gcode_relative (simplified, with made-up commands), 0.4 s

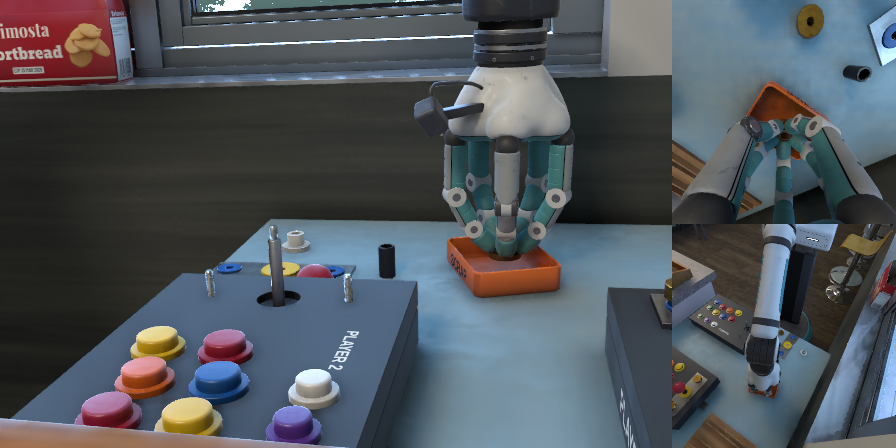R 755 143 839, 0 0 -100, 22 98 0, 11, tips 0 -15 148, 14 -5 147, 8 11 147, -8 10 146, -13 -5 148. Base. Camera 619 -515 1050, -2 96 -28, 100 1 -5

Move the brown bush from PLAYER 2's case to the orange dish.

G91 G1 X0.2 Y0.2 Z-10.3 A0.0 B0.0 C0.0 S0.2
M100 (index) -0.1 -1.4 0.0
M100 (middle) 0.1 -1.1 -0.2
M100 (little) 1.0 1.0 -1.0
